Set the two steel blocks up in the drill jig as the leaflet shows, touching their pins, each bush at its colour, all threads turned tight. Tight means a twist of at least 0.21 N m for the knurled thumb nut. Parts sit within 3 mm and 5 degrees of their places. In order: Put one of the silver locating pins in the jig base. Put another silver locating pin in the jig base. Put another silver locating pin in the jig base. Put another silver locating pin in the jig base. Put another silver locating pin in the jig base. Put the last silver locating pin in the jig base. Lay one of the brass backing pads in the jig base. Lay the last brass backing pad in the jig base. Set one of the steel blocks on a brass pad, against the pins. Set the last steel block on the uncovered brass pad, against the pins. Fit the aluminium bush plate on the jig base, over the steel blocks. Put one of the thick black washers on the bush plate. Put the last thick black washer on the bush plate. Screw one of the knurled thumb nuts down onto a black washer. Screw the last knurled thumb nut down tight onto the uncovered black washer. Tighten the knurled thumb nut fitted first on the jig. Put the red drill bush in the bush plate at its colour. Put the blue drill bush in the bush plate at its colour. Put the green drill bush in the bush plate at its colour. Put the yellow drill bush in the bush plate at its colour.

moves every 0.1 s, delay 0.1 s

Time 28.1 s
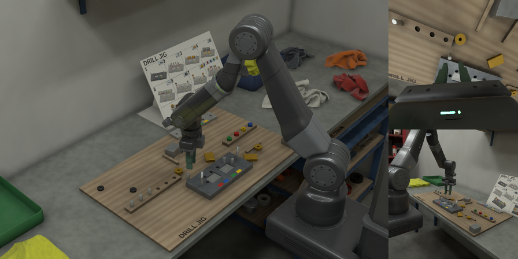C533 R495770604500600500543500590026e537637570

R496507497500521500500
R498504498500511500500
hold
hold
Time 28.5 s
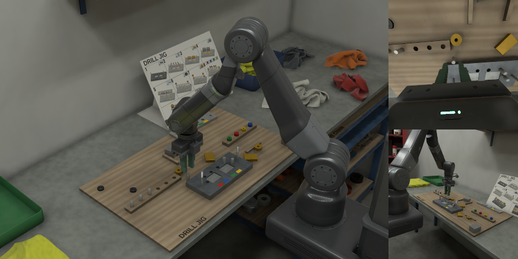C533 R493773603500600500566500575026e535638570

hold
R502507500
R502515500
R502517500
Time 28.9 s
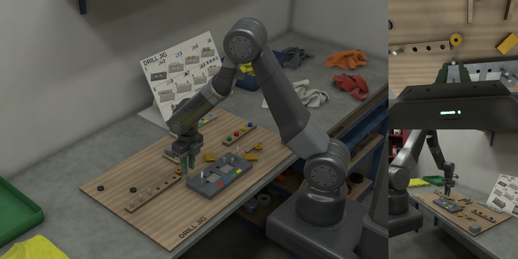C533 R494775603500600500566500575026e534639570

R502515500
R502512500
R501508500500500500474
R501504500
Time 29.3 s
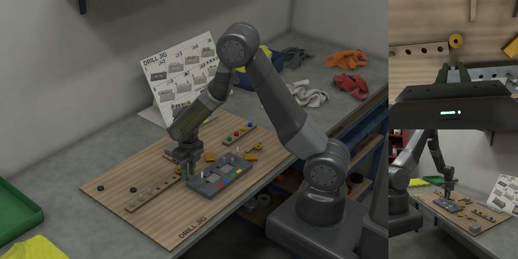C533 R494782603500600500566500575026e529643572

hold
hold
hold
hold
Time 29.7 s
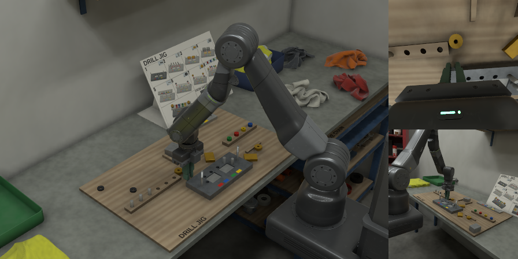C533 R494782603500600500566500575011e529643573

R501498499
R501491500
R502484501500497500500
R509481504500487500500
R516481507500477500500
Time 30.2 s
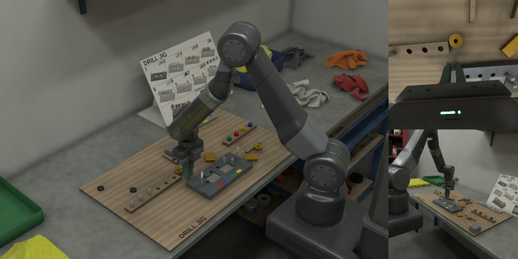C533 R494779603500600500565500576011e531641572

R521485511500466500500
R524490513500458500500
R525494513500455500500
R525496512500454500500
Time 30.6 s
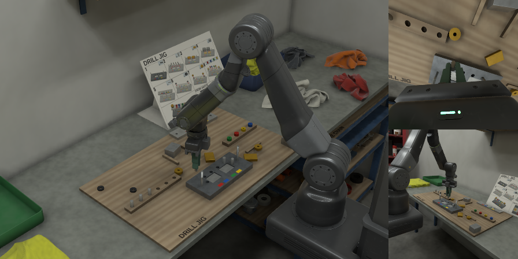C533 R502772608500600500522500598011e539636573

R525497512501454500500
R525498513501455500500
R526501513500458499500
R524505512500464500500
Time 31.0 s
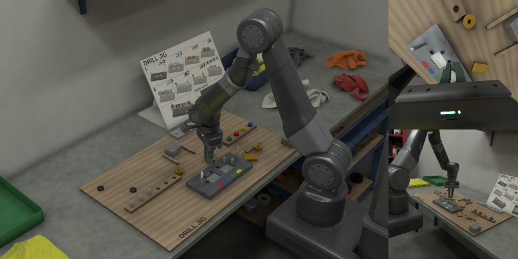C533 R513771613500600500454500589011e544634576

R516509508501477500500
R508510504501490500500
R503506500
R501502499500499500500
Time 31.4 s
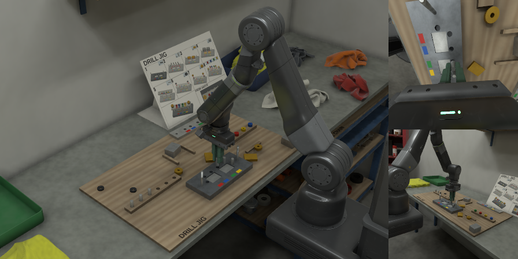C533 R520775617500600500425500566011e545635581

hold
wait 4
R500499499
hold
hold
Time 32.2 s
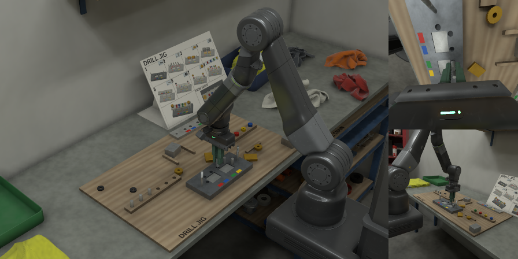C533 R520775617500600500425500566011e545635581

hold
R501500499
hold
R501502499
R501504499
R501505500
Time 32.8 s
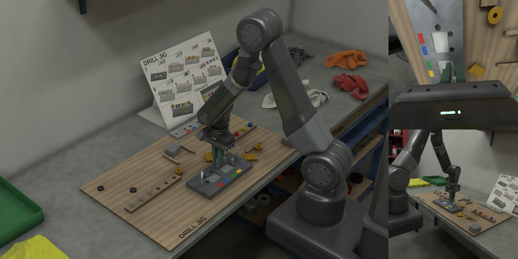C533 R520777617500600500425500566011e544636581

R501505500
R501505500
R501505499
R501504499
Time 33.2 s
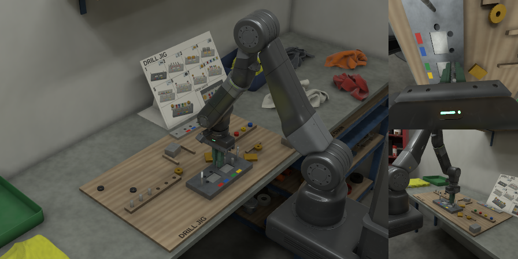C533 R520779617500600500425500566011e543637582

hold
R501499499
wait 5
R500500500500500500510
hold
hold
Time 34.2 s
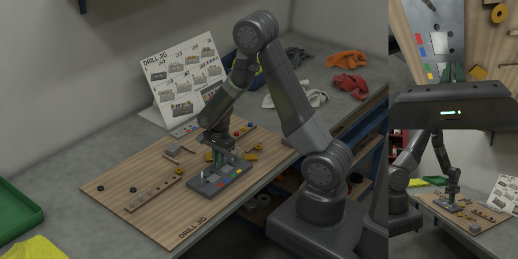C533 R520779617500600500425500566011e542638583

hold
hold
R501499499
R501496499
R501490499
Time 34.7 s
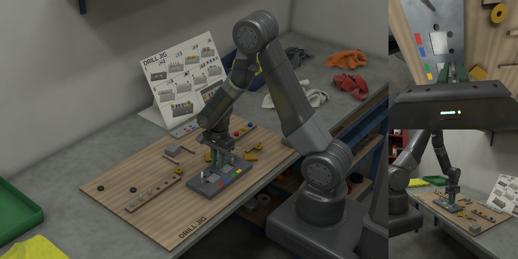C533 R520779617500600500425500566021e542638583

R498483498
R490477493
R480475487500500500505
R469481480
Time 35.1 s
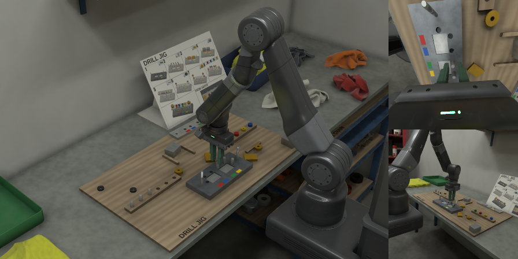C533 R517771615500600500425500566021e546633576

R461489476
R458494474
R457496474
R457497474
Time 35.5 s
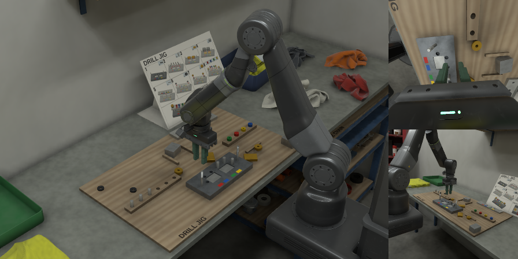C533 R499767604501600500425500566026e540634568

R458498474
R459499474
R458499474
R458501474
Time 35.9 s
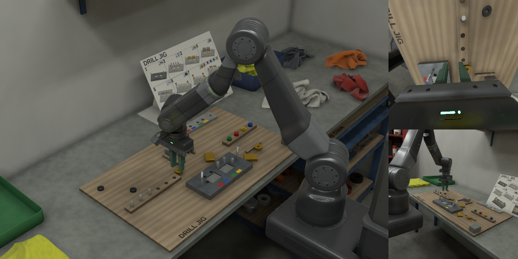C533 R483766595501600500425500566026e534637564

R461505475
R467510479
R476512485
R488512492
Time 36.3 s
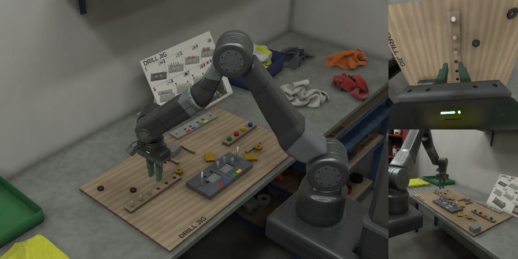C533 R464770583501600500425500566026e522645558

R496509496
R499504499
hold
hold
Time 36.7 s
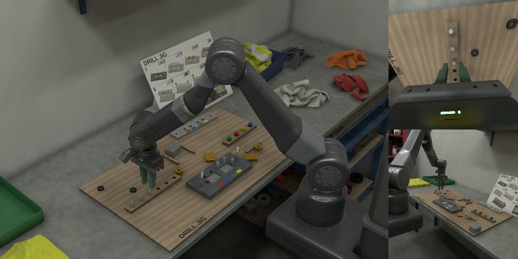C533 R461773582501600500425500566026e520647557

hold
hold
R502499500
R502499501
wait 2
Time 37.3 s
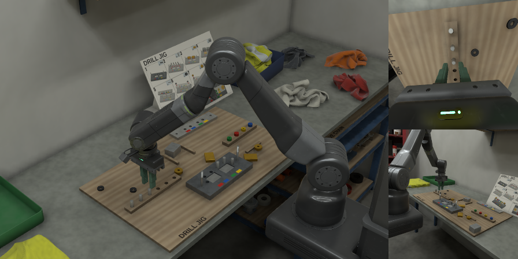C533 R461773582500600500425500566026e521647557

hold
R502506500
R502514501
R502517501
R501515501
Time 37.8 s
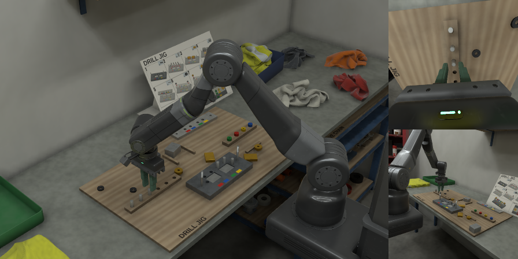C533 R462778582500600500425500566026e518650558

R502511500
R501507500
R501503500
hold
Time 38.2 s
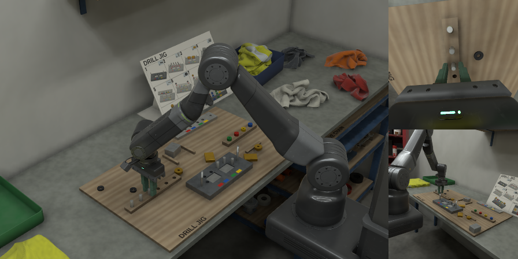C533 R462782582500600500425500566026e516652558

hold
R501499500500500500474
hold
hold
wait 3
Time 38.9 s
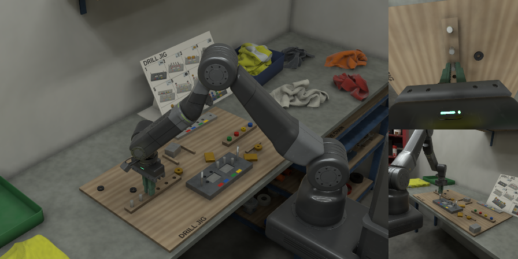C533 R462782582500600500425500566011e516652558

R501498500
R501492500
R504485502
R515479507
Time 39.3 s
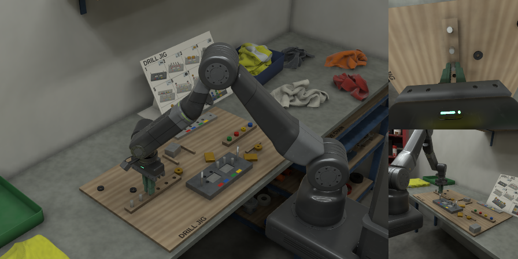C533 R462780582501600500425500566010e516651558

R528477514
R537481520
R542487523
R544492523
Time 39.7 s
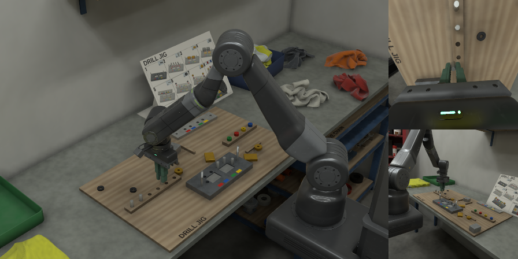C533 R477771590500600500425500566012e528641562

R546494523
R545495523
R545496524
R545498524
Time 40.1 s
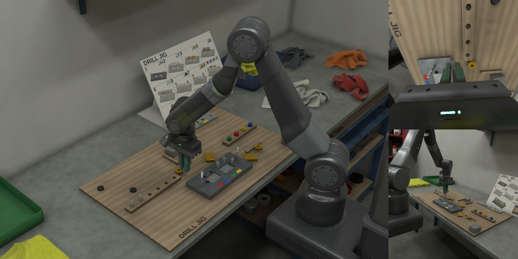C533 R496769601500600500425500566010e538635568

R544501523
R539506519
R530511515
R517513509
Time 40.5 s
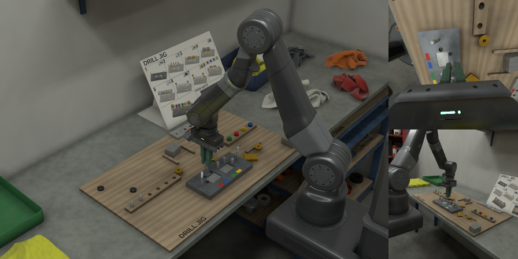C533 R511771609500600500425500566010e543633573

R507511503
R502506500
hold
hold
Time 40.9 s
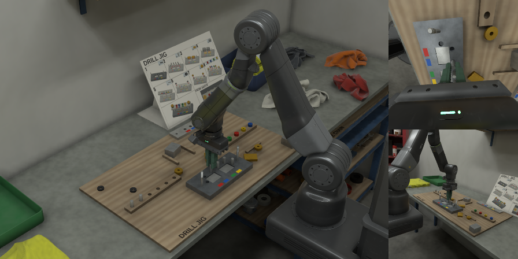C533 R514775610500600500425500566010e542635576

hold
R501498500
R501498499
hold
R500499499
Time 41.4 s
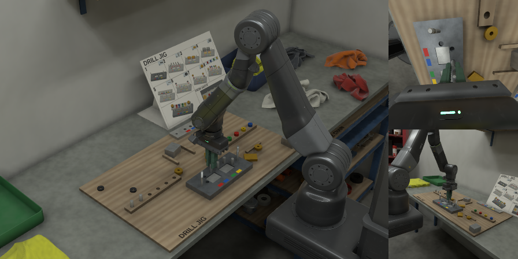C533 R514775610500600500425500566010e542635576

R500500499
R500502499
R501504499
R501505499
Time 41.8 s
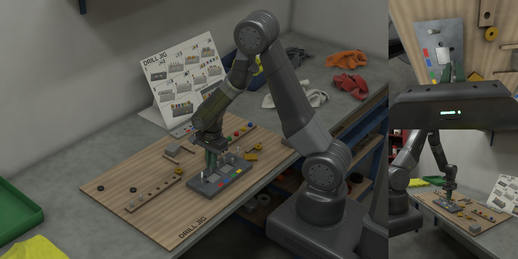C533 R514776610501600500425500566010e542635576

R501505499
R501505500
R501505500
R501499500
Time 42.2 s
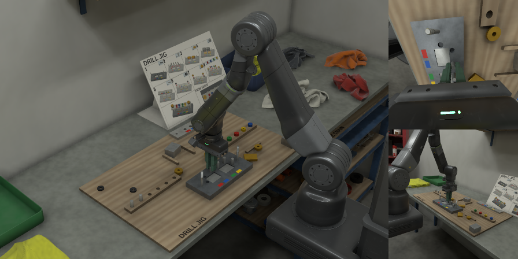C533 R514778610500600500425500566010e540637577

hold
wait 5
R500501499
R500503499
hold
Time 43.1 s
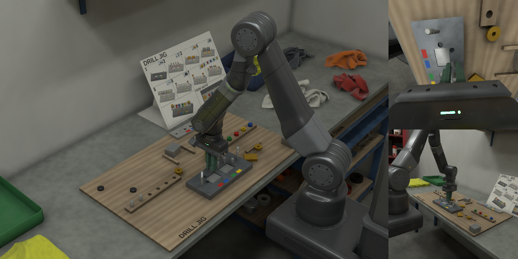C533 R514778610501600500425500566010e540637577

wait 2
R500502499
R500501499
R500500499
R500499499
R500501499
R500503499
hold
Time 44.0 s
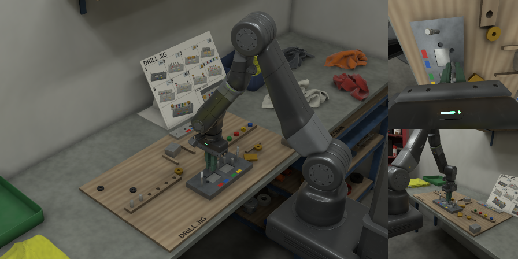C533 R514778610501600500425500566010e540637577

R500499499
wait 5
R500500499
R500502499
R500503499
hold
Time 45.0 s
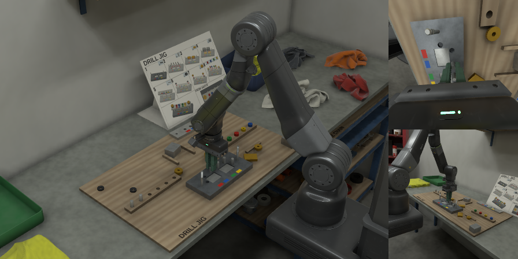C533 R514778610501600500425500566010e540637577

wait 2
R500502499
R500501499
R500500499
R500499499
R500501499
R500503499
hold
R500499499
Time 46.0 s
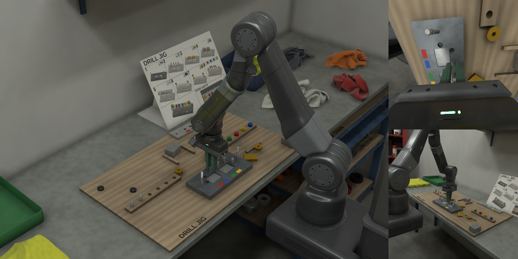C533 R514778610501600500425500566010e540637577

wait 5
R500500499
R500502499
R500503499
hold
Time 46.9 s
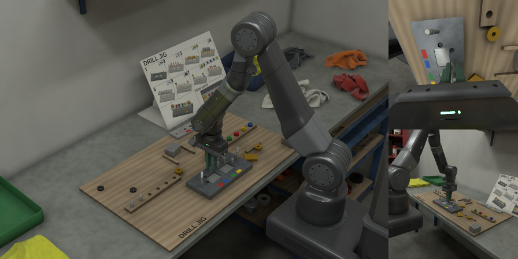C533 R514778610501600500425500566010e540637577

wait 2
R500502499
R500501499
R500500499
hold
R500501499
R500503499
hold
R500500500
R500500499
hold
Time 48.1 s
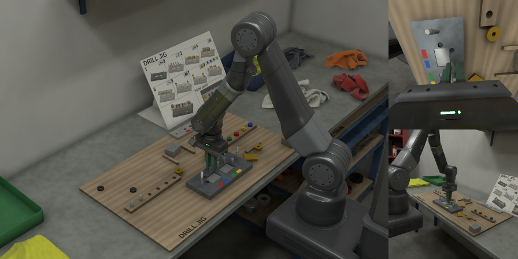C533 R514778610501600500425500566010e540637577

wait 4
R500501499
R500503499
hold
hold
hold
R500502499
R500501499
R500500498
hold
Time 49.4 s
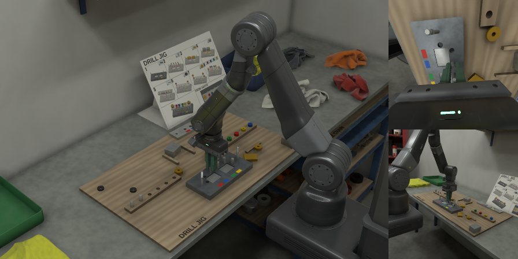C533 R514778610501600500425500566010e540637577

R500501498
R500503498
hold
R500499499500500500500
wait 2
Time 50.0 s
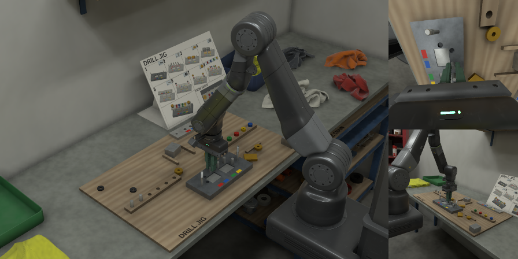C533 R514778610501600501425500566010e540637577

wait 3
R500500498
R500502498499500501500
R500503498
hold
R500504498
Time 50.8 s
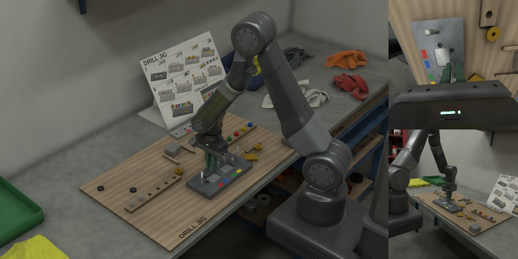C533 R514778610500600500425500566010e540637577

hold
hold
R500500500500500500500
hold
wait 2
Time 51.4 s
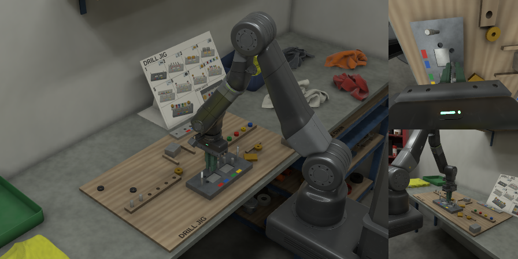C533 R514778610501600500425500566010e540637577

R501499500
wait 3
R500500499500500500510
hold
hold
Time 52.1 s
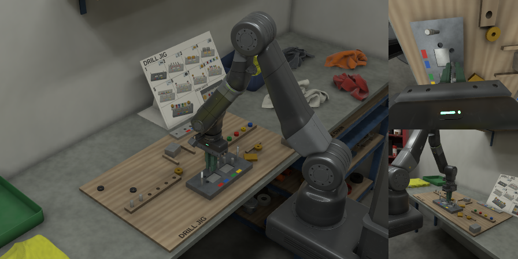C533 R514778610501600500425500566011e540637577

R501499500
hold
R501494499
R499489497
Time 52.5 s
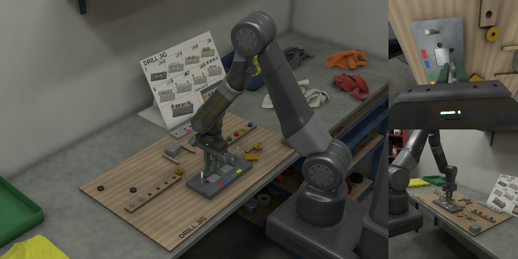C533 R514777610501600500425500566020e540637577

R491482492
R480477487500500501506
R469480481
R462487477
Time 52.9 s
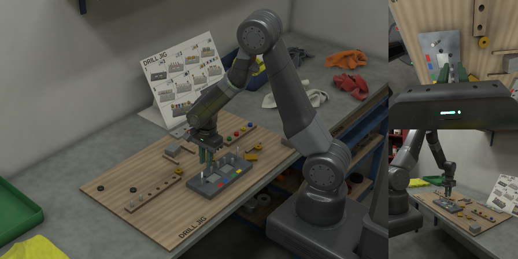C533 R507769606500600500425500566020e543633572

R459493474
R458496474
R458497474
R459497474
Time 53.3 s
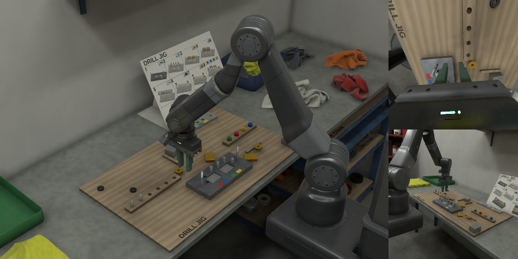C533 R489767595500600500425500566026e538635565

R459498474
R459499475
R459500475
R460503475
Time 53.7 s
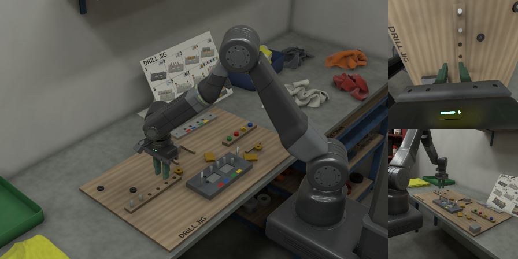C533 R470766584500600500425500566026e530639558

R466508478
R473512483
R484512490
R494510496
